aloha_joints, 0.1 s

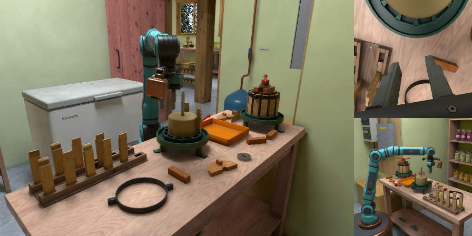R joints -15 9 84 1 87 26, 725 185 231, -1 1 -100, 19 98 1, 34. Base. Camera 1661 273 500, -95 -5 -32, -6 100 0
[-0.269, 0.156, 1.464, 0.009, 1.523, 0.456, 0.31, 0.000, 0.000, 0.000]

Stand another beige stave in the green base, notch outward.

[-0.169, 0.183, 1.457, -0.002, 1.498, 0.567, 0.31, 0.000, 0.000, 0.000]
